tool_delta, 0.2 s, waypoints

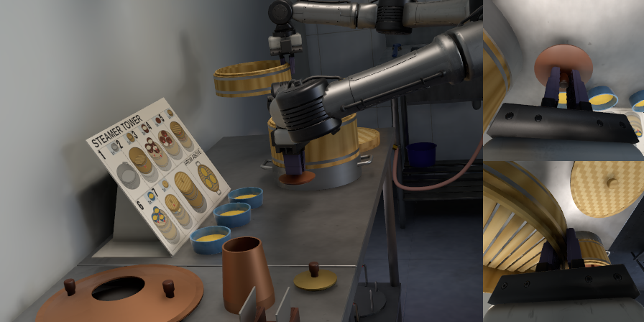R 102 304 2025, 0 100 0, 100 0 -1, 13. L 69 466 1543, -1 100 0, -41 0 -91, 15. Base. Camera 557, -3 27 96, 99 13 0

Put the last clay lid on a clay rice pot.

R501499499501500500487 L500494446500500500485 B500500500
